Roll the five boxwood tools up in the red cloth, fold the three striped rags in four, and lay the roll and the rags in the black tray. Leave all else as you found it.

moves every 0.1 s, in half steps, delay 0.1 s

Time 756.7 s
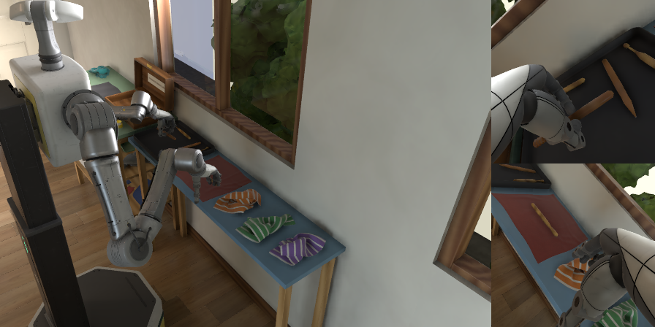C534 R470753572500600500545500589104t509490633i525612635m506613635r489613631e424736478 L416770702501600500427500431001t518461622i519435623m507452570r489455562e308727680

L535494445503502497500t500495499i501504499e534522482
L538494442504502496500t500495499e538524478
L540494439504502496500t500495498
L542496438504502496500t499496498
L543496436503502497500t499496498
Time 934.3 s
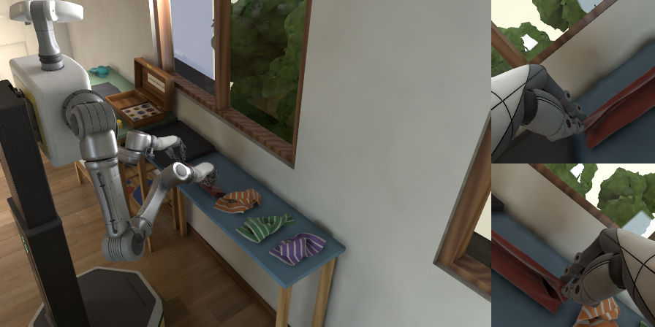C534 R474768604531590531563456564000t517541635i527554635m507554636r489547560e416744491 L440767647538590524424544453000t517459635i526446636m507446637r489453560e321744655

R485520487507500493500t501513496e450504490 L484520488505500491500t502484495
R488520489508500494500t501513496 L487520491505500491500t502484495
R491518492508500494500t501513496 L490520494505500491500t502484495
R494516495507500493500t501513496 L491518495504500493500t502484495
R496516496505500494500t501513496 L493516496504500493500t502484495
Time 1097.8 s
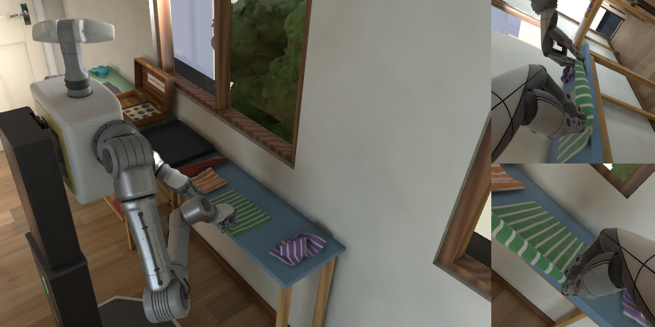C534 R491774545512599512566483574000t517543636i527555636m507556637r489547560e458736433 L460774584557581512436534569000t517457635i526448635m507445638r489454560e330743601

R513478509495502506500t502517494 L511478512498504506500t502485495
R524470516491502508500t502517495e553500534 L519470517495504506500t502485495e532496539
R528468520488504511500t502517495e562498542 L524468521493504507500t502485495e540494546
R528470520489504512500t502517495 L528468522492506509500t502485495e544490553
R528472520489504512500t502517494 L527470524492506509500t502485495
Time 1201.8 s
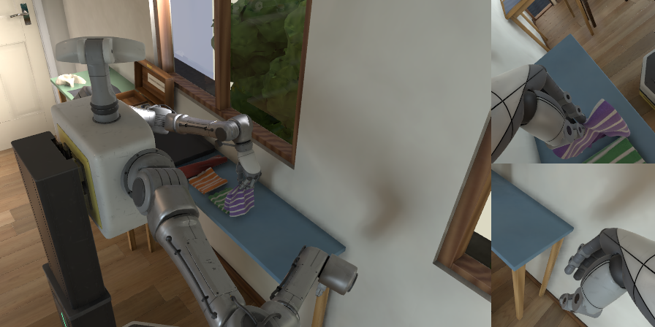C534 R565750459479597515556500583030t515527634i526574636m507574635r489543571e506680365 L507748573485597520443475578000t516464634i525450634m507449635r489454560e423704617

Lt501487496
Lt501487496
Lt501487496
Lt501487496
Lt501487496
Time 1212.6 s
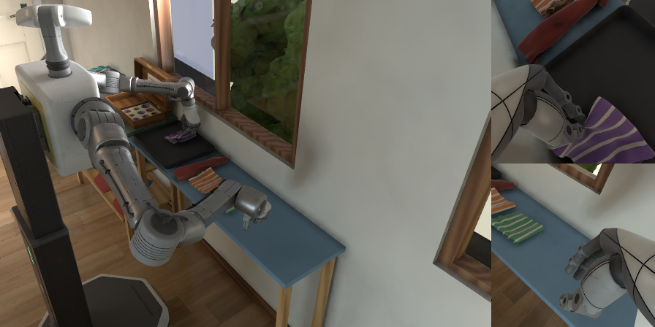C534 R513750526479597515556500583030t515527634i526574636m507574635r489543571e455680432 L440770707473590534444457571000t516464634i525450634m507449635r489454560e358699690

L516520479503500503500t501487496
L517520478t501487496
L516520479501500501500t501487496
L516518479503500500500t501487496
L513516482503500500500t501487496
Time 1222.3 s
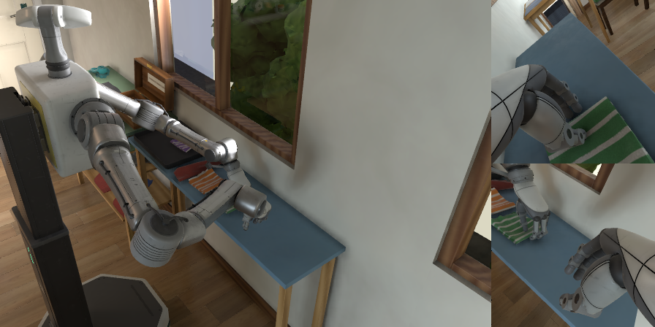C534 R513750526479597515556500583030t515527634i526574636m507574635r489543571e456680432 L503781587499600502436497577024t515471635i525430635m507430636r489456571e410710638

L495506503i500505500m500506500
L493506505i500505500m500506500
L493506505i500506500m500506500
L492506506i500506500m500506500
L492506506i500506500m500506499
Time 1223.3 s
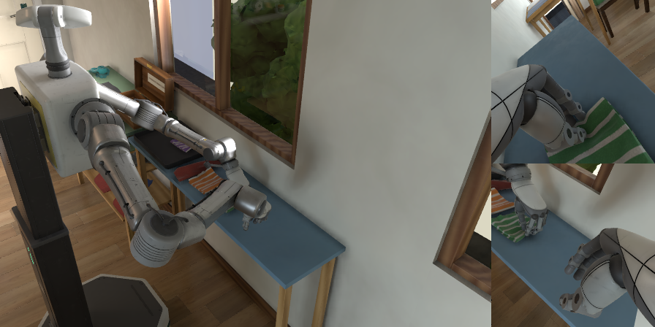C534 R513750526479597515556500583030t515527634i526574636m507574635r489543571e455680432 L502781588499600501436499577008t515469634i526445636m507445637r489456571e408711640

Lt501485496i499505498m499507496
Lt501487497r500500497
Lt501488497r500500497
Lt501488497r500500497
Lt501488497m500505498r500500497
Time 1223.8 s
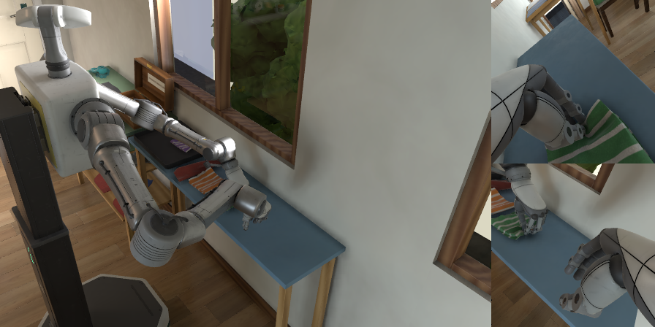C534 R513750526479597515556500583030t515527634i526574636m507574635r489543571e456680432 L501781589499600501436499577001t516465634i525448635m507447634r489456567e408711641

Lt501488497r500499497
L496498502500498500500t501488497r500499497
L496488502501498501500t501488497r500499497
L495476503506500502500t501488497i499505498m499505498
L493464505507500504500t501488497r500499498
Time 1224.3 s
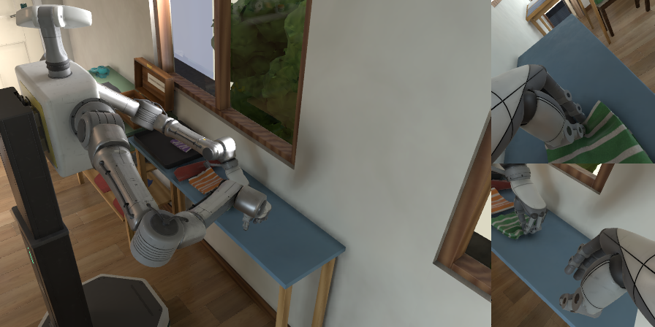C534 R513750526479597515556500583030t515527634i526574636m507574635r489543571e455680432 L501781589498600501435498576000t516464634i525448635m507448635r489455562e408711641

L491456508506500505500t501489497m499506498
L489452509507500507500t501489497i498505498r500499499
L488450513507500507500t501489496
L487452515509500508500t501488496i498505498
L487460512507500507500t501488496m499506497
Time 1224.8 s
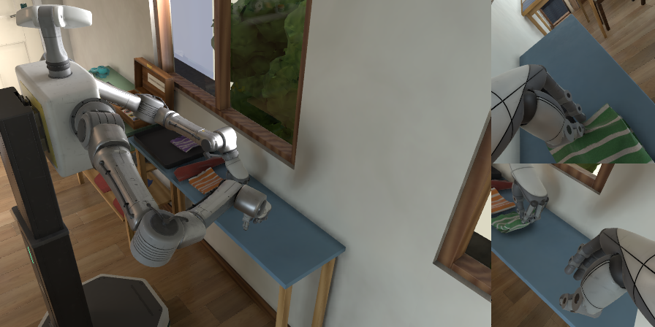C534 R513750526479597515556500583030t515527634i526574636m507574635r489543571e455680432 L499770591494599508436490576000t516463634i526449635m507448635r489454560e409706646

L489470509506500505500t501488497
L493484505t501488497
Lt501488497
Lt501488496
Lt501488496
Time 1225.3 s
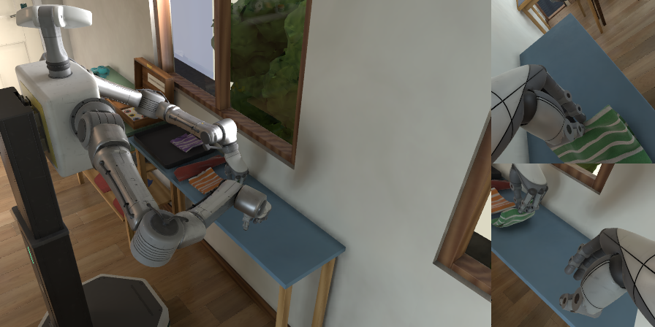C534 R513750526479597515556500583030t515527634i526574636m507574635r489543571e455680432 L497764594490599512436484575000t516463634i526449635m507448635r489454560e410703648

Lt501488496
L497500500t501488497
L500506497t501488497
L502518494t501488496
L506528490t501488496i498506498
L508534488t501488496
L506534487t501488496
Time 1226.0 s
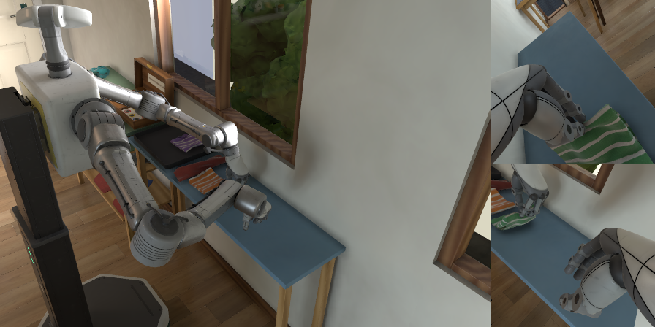C534 R513750526479597515556500583030t515527634i526574636m507574635r489543571e455680432 L499768592490599512436484575000t516463634i525449635m507448635r489454560e411704646

L504532490t501487496
L502528491t501487496
L502522494t501487496
L502520494t501487496
L501518496t501487496e509496484
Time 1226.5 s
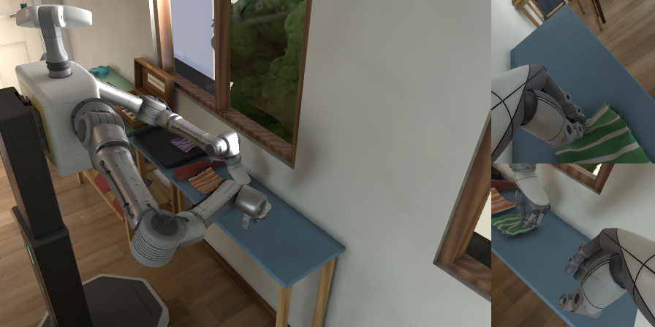C534 R513750526479597515556500583030t515527634i526574636m507574635r489543571e455680432 L501776590490599512436484575000t516463634i525450634m507449635r489454560e412706639

L500512497t501487496e509490490
L499504499t501487496e508490494
L497502500t501487496e505494494
Lt501487496
Lt501487496
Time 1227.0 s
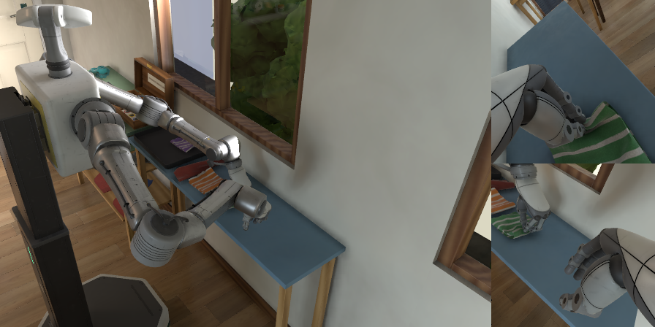C534 R513750526479597515556500583030t515527634i526574636m507574635r489543571e455680432 L501779589490599512436484575000t516463634i525450634m507449635r489454560e414705638

Lt501487496
Lt501488497i499503499m499504498
L496496499t500496498i501493501m500494499r500501504e507492498
Lt499507500i502481503m500480501r500501507e510486501
L499494499t498513500i502476501m500475501r500502510
L500492500i500484499m500481501r500502507e511486499
L499490499i499488498m500491499
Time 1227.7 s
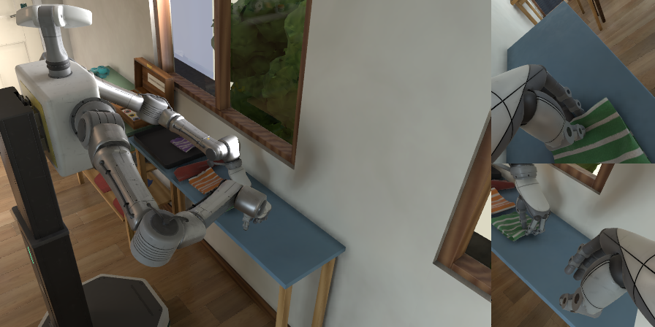C534 R513750526479597515556500583030t515527634i526574636m507574635r489543571e455680432 L501779589490599512436484575018t515468634i527435637m507431636r489455567e414703638

L497490500499500499500i499494500
L497490500497500497500
L496490502494500495500
L496488502491500492500
L495490503491500492500
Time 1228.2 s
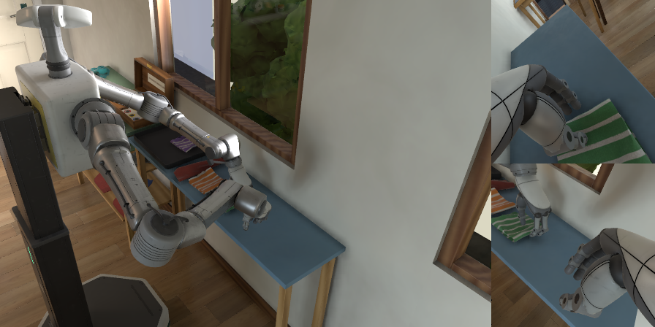C534 R513750526479597515556500583030t515527634i526574636m507574635r489543571e455680432 L502777588492599510436487576036t514476634i526423636m507423635r489457571e414702641

L495492503491500495500
L497494500493500496500
L497496500497500497500
hold
hold
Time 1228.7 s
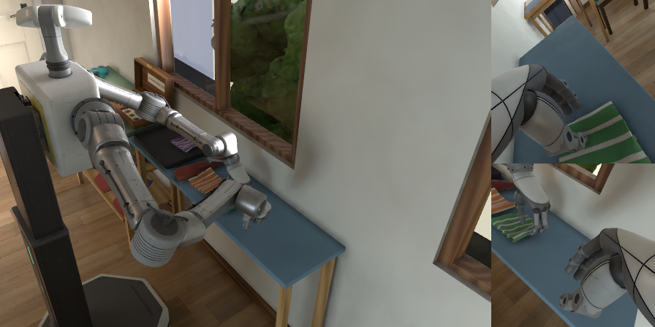C534 R513750526479597515556500583030t515527634i526574636m507574635r489543571e455680432 L502776589497600504436495576037t514476634i526423636m507423635r489457571e411704644

L498502506499504499500
L499508510496506496500
L499514510496506496500
L498516509496506496500
L496518504
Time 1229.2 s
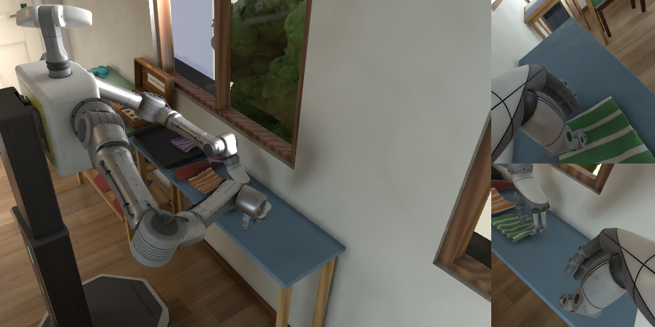C534 R513750526479597515556500583030t515527634i526574636m507574635r489543571e455680432 L502778590499600502438497578037t514476634i526423636m507423635r489457571e411705645

L497518503499502499500
L497514500
L497510500
hold
hold
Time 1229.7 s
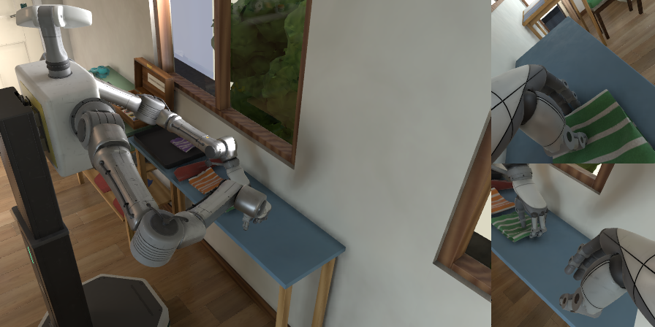C534 R513750526479597515556500583030t515527634i526574636m507574635r489543571e455680432 L502781591500600501440499580037t514476634i526423636m507422635r489457571e410706643

hold
Lt500497500i500503500m500501500
Lt501494500i500506499m500504500
Li500506499
Lt500498500i500506500m500504500
Lm500504500
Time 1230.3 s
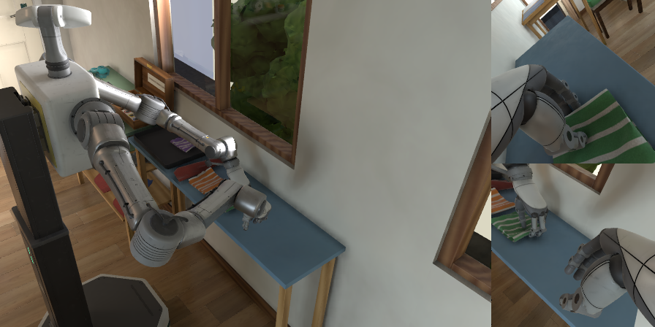C534 R513750526479597515556500583030t515527634i526574636m507574635r489543571e455680432 L502781591499600501440499580031t514474634i526428635m507426635r489457571e411706643

Li500504500m500504500
Li500506500m500504500
Lt500499500m500504500
Li500505500m500504500
Li500506500m500505500
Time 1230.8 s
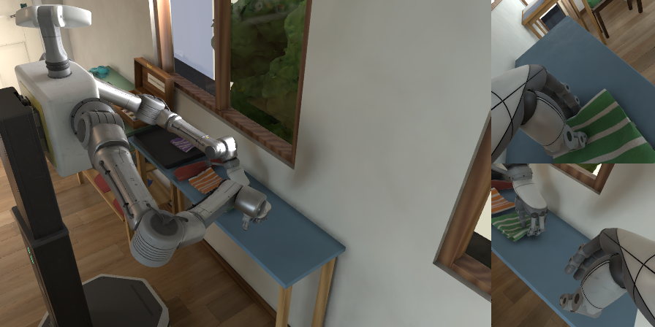C534 R513750526479597515556500583030t515527634i526574636m507574635r489543571e455680432 L502781591499600501440499580025t514475634i526435636m507431635r489457571e411706643

Li500506500m500505500
Li499506500m500505500
Li499507499m500505500
Li500507499m500505500
Li500506499m500505500
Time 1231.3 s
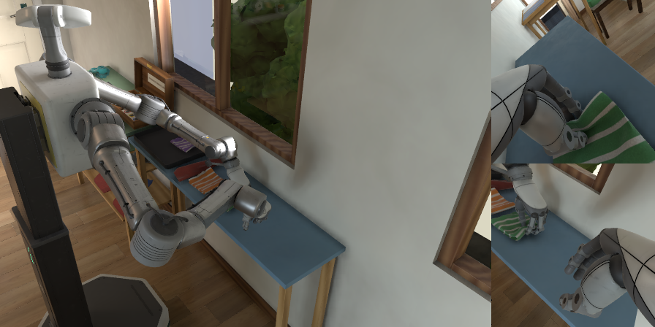C534 R513750526479597515556500583030t515527634i526574636m507574635r489543571e455680432 L502781591499600501440499580018t514475634i526443636m507439635r489457571e411706643

Lm500505500
Lm500505500
Lm500505500
Lt501493499i499500500m500501499
Lt501488498i499503499m499502498r500500499
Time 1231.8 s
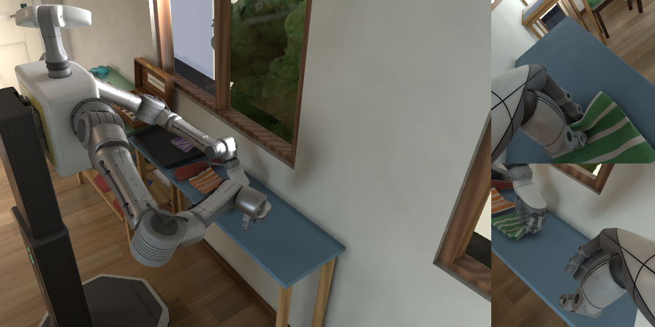C534 R513750526479597515556500583030t515527634i526574636m507574635r489543571e455680432 L502781591499600501440499580011t514475634i526448635m507446636r489457571e411706643

Lt502483497i498505498m499504497r500500497
Lt502484497
Lt501487497r500500497
L494504500t501489497i499504498m500504498r500500497
Lt501489498r500500497
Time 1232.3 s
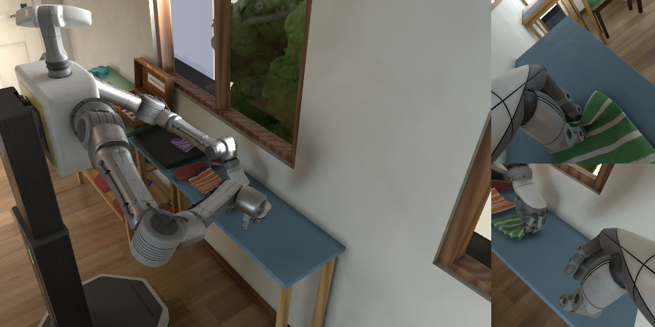C534 R513750526479597515556500583030t515527634i526574636m507574635r489543571e455680432 L502782591500600501440499580003t516468633i525450634m506447634r489457568e411706643

L495504503t501490498r500500497
L495504503t501490498r500499497
L493504505t501490498i498505498m499505498r500499497
L493504505t501490498
L492504506t501490498r500499498
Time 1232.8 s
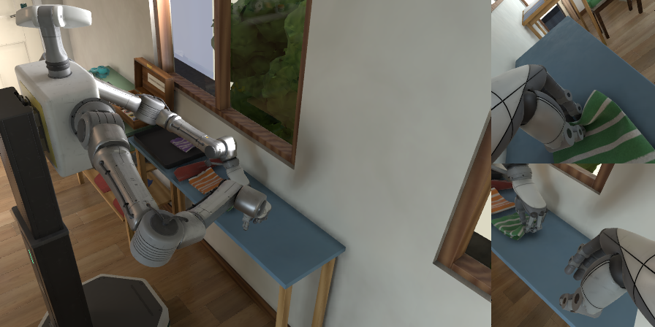C534 R513750526479597515556500583030t515527634i526574636m507574635r489543571e455680432 L502782591500600501440499580002t516466633i526449635m507447635r489456563e410706643

Lt501490498
Lt501491498r500499499
Lt501491497m500506497r499498499
L495506503t501491497
Lt501491497
Lt501490498
Lt501490498
Lt501490498
Lt501490497
Lt501490497m500507497
Lt501491497
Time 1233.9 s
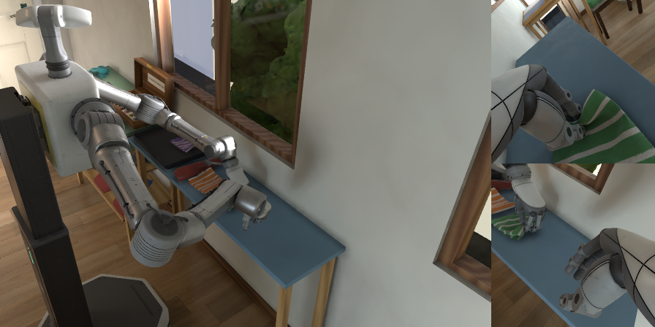C534 R513750526479597515556500583030t515527634i526574636m507574635r489543571e455680432 L501781592500600501440499580001t516465634i526448635m507446635r488453560e410706644

Lt501490497
Lt501490498
L495502503t501490498
L495496503501500501500t501490498
L495486503503500503500t501490497
L495472503504500504500t501489497
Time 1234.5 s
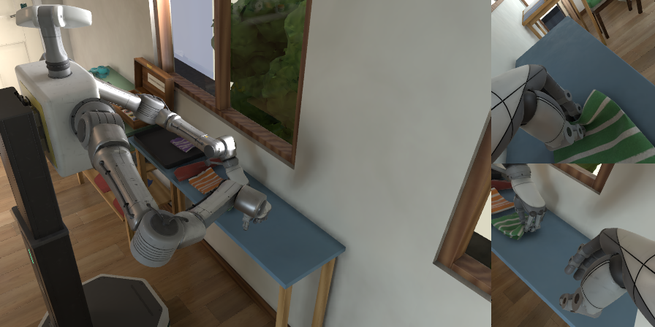C534 R513750526479597515556500583030t515527634i526574636m507574635r489543571e455680432 L501781592499600501440499580001t516465634i526448635m508447635r488453560e410706645

L495462503506500505500t501489497
L493460505506500505500t501490497i498506498
L491460508506500505500t501490497
L488458511509500505500t501489497
L488458511509500505500t501489497m498506497
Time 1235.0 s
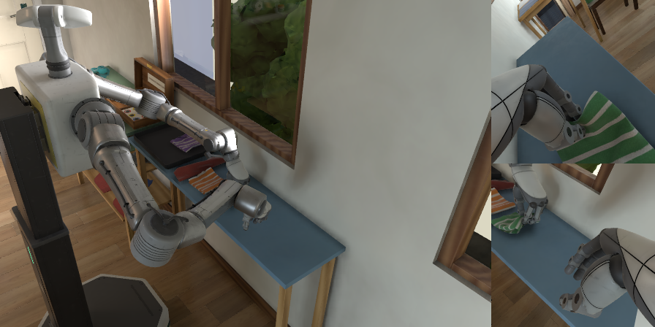C534 R513750526479597515556500583030t515527634i526574636m507574635r489543571e455680432 L500773593495600506440492580001t516466634i525449635m508448635r488453560e411702648

L487458512507500507500t501489497e509466516
L483456517507500507500t501489497
L479452521507500507500t501488497
L476446524507500507500t501488497
L471442530507498507500t501488497
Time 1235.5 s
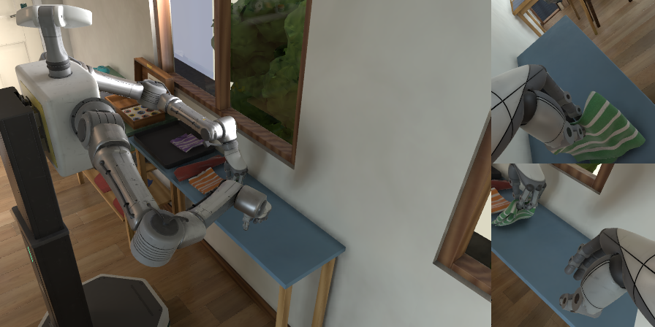C534 R513750526479597515556500583030t515527634i526574636m507574635r489543571e455680432 L496762598490599514440483579001t516466634i525450635m506448635r488453560e412694655

L468442533506498505500t501489497m500507497
L466446532506498505500t501489497
L472452529506500505500t501488497
L479462521504500504500t501488497
L485476514t501488497
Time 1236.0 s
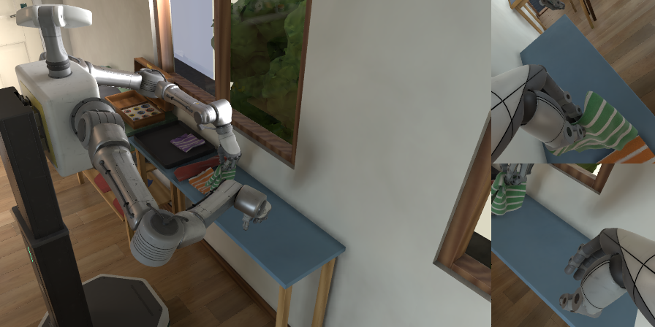C534 R513750526479597515556500583030t515527634i526574636m507574635r489543571e455680432 L489748606486597519440476577001t516466634i525449635m508448635r488453560e409686664

L491488508t501488497
Lt501488497
L497498500501500501500t501488497
Lt501487497
Lt501487497
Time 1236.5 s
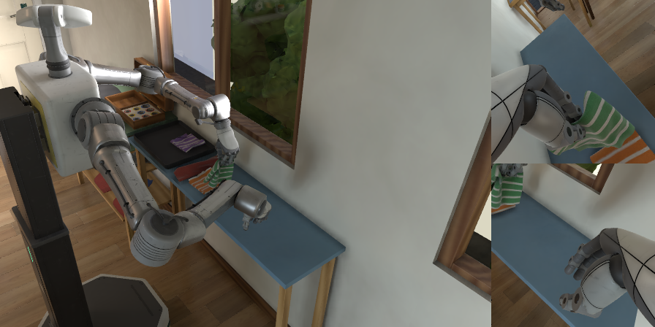C534 R513750526479597515556500583030t515527634i526574636m507574635r489543571e455680432 L487745608485597521441474576001t516466634i525449635m508448635r488453560e408684667

Lt501487496
Lt501487496
Lt501487496
Lt501487497
Lt501487497
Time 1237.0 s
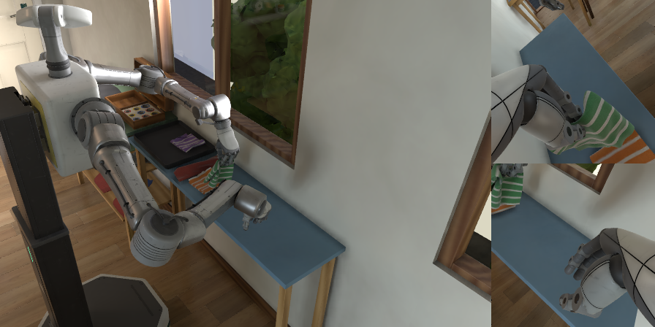C534 R513750526479597515556500583030t515527634i526574636m507574635r489543571e455680432 L487745607484597521441474576001t516466634i525449635m508448635r488453560e408684666

Lt501487497
Lt501487496
Lt501487496
Lt501487496
Lt501487496
L496498502t501487496
L492498506t501487497
L487496512t501487497
L477494523t501487497
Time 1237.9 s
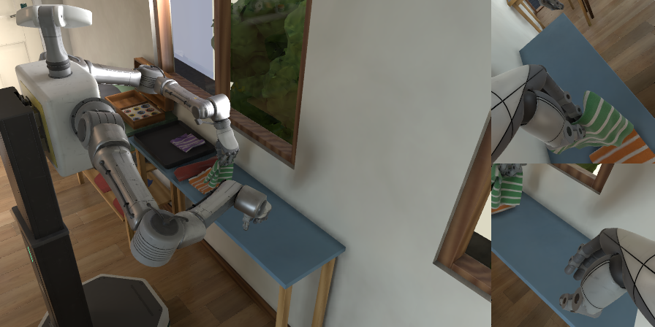C534 R513750526479597515556500583030t515527634i526574636m507574635r489543571e455680432 L486745608484597521441474576001t516466635i525449635m508448636r488453560e408684667

L469494534t501487496
L462494546t501487496
L454494552t501487496
L447492560t501487496e451490550
L443492567t501487496e445486553
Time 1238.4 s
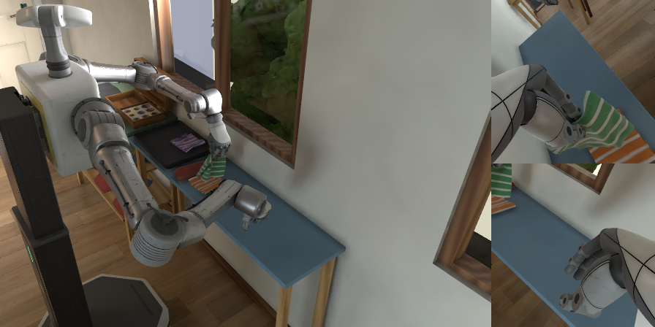C534 R513750526479597515556500583030t515527634i526574636m507574635r489543571e455680432 L477744619485597521441474576001t516466634i525449635m508448636r488453560e400684676

L439492572t501487497
L438492573t501487497
L436492575t501487497
L435494576t501487496
L436494575t501487496
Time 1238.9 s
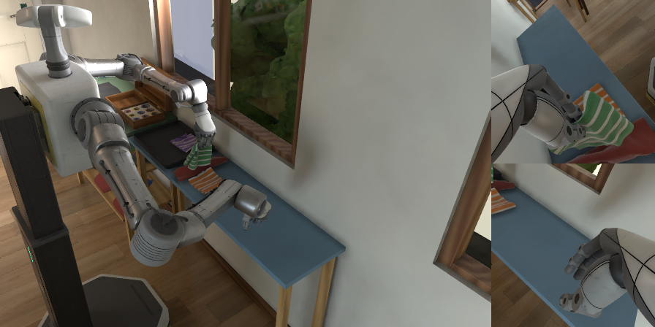C534 R513750526479597515556500583030t515527634i526574636m507574635r489543571e455680432 L461742637485597521441474576001t516466635i525449635m508448636r488453560e382681690

L438494573t501487496
L442496569t501487496
L444496566t501487496
L447498560t501487496
L450498560t501487497
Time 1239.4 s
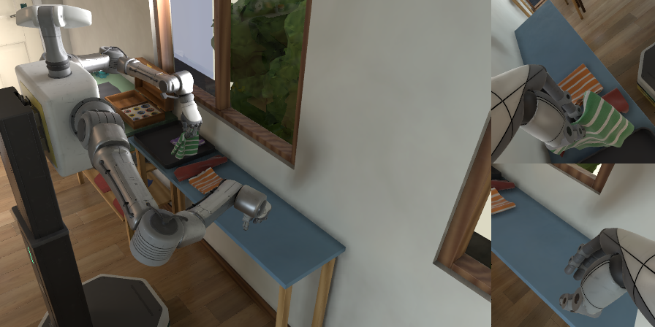C534 R513750526479597515556500583030t515527634i526574636m507574635r489543571e455680432 L446741656485597521441474576001t516466634i525449635m508448636r488453560e362677698

L448500561t501487497
L447500563t501487497
L446502561t501487496e444476512
L444502563t501487496
L446502564t501487496
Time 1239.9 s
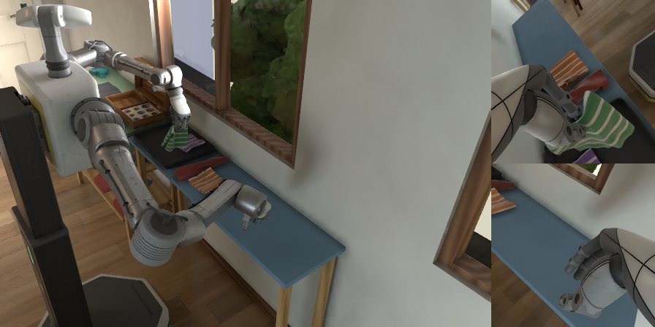C534 R513750526479597515556500583030t515527634i526574636m507574635r489543571e455680432 L433742671485597521441474576001t516466635i525449635m508448636r488453560e346672702

L447502563t501487496
L448504561t501487496
L450504560t501487496
L451504558t501487497
L454504555t501487497
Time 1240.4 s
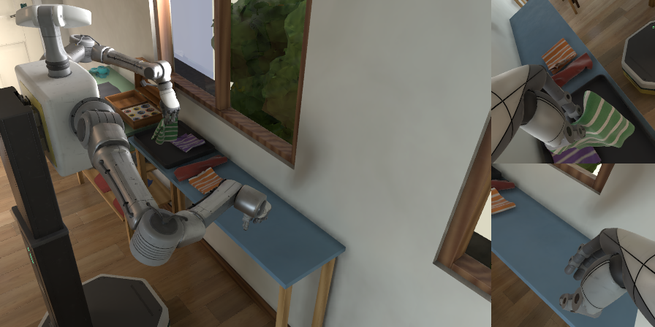C534 R513750526479597515556500583030t515527634i526574636m507574635r489543571e455680432 L420743687485597520441474576001t516466634i525449635m508448636r488453560e331667703

L456506549t501487497
L462506546t501487496
L464504540t501487496
L467506537t501487496
L471508533t501487496
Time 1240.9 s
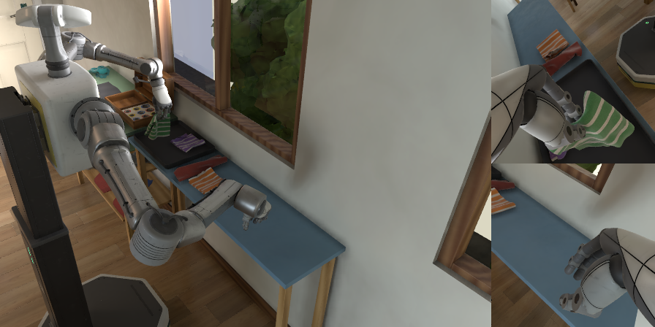C534 R513750526479597515556500583030t515527634i526574636m507574635r489543571e455680432 L409745700485597520441474576001t516466635i525449635m508448636r488453560e322664702

L472510531t501487496
L472514529t501487496e493496499
L473516527t501487497
L477520525t501487497
L480522520t501487497
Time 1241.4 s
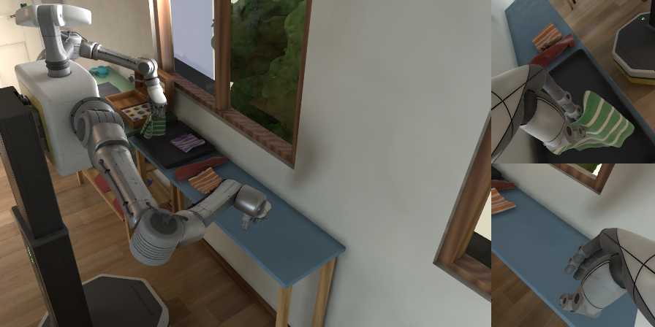C534 R513750526479597515556500583030t515527634i526574636m507574635r489543571e455680432 L403748708484597520441474576001t516466635i525449635m508448636r488453560e318662702

L485522514t501487496
L491524508t501487496
L499526499501500501500t501487496
L506526490503500503500t501487496
L514526481504500504500t501487496
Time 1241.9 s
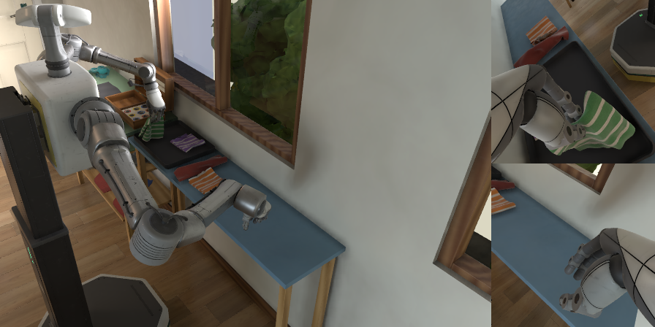C534 R513750526479597515556500583030t515527634i526574636m507574635r489543571e455680432 L401755710484596521441474576001t516466634i525449635m508448636r488453560e318665701

L517526475506500502500t501487496
L515522474506500502500t501487497
L514520475506500502500t501487497
L516516476t501487497
L516516476503500503500t501487496
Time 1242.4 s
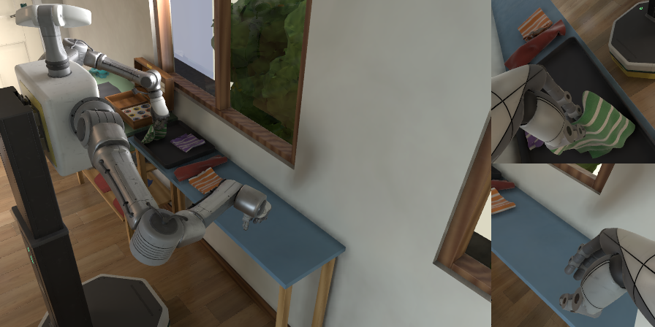C534 R513750526479597515556500583030t515527634i526574636m507574635r489543571e455680432 L405762704481595525442468575001t516466635i525449635m508448636r488453560e322671702

L516516476504500504500t501487496
L517514475506500502500t501487496
L517514475506500502500t501487496
L517516475504500504500t501487496
L520520472504500504500t501487496e534520498
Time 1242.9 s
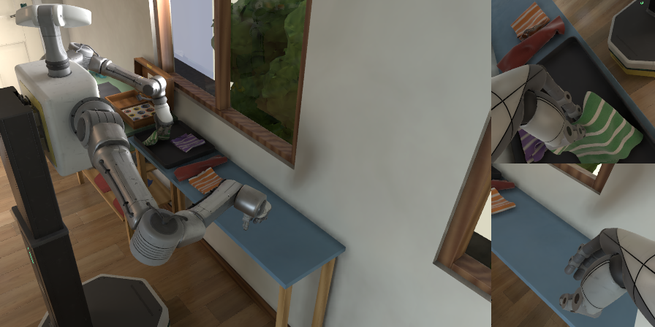C534 R513750526479597515556500583030t515527634i526574636m507574635r489543571e455680432 L410766698478593529443464573001t516466634i525449635m508448636r488453560e328675701

L522520469507500504500t501487497e537518498
L522522469507500504500t501487497
L521522468506500502500t501487497
L517518475506500502500t501487496
L512512481t501487496
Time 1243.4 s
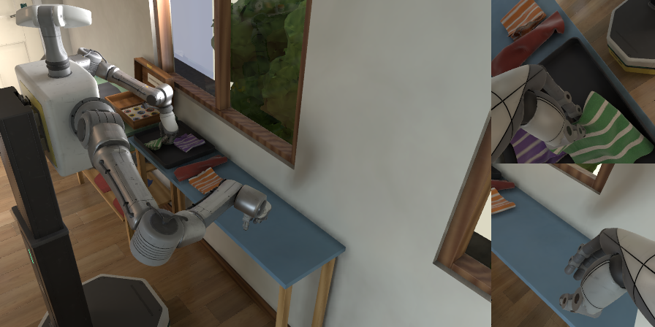C534 R513750526479597515556500583030t515527634i526574636m507574635r489543571e455680432 L416772691474591533444458571001t516466635i525449635m508448636r488453560e336681700

L505506491t501487496
L498502496500500500500t501487496
Lt501487496
L497498500t501487496
L500500500t501487496
L504506493501500501500t501487497
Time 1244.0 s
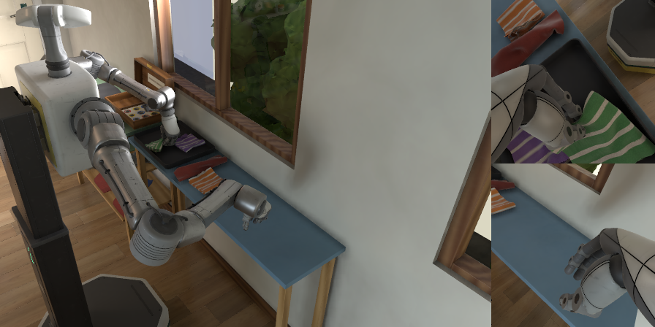C534 R513750526479597515556500583030t515527634i526574636m507574635r489543571e455680432 L417773689473590535444456571001t516466634i525449635m508448636r488453560e338683700

L510512482504500504500t501487497
L516516476506500505500t501487497
L517518472507500504500t501487496
L515516474506500502500t501487496
L511510478503500503500t501487496
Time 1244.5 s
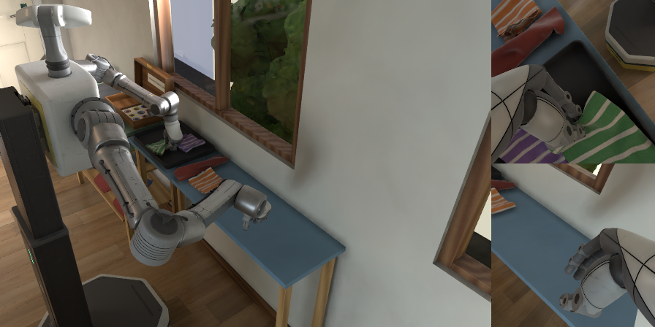C534 R513750526479597515556500583030t515527634i526574636m507574635r489543571e455680432 L420777684470587538446451569001t516466635i525449635m508448636r488453560e344687698

L510506482503500503500t501487496
L509506484t501487496
L506506487503500500500t501487496
L502504491t501487496
Lt501487497
